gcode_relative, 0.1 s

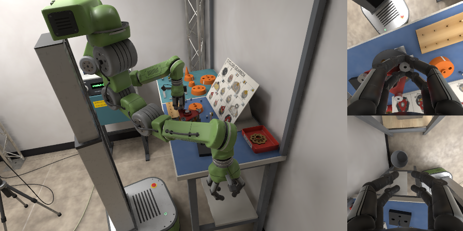R 286 -576 131, 10 -2 -99, -97 24 -10, 25, tips 18 -20 146, 18 21 147, -18 21 147, -18 -20 147. L 376 13 117, 0 0 -100, 58 82 0, 0, tips 19 4 146, 18 -6 147, -18 -3 146, -18 5 146. Base. Camera 9 -951 759, 27 79 -56, 92 -38 -11

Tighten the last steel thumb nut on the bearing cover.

T2 G91 G1 X-0.3 Y0.7 Z-0.1 A0.0 B0.1 C-12.3 S0.0
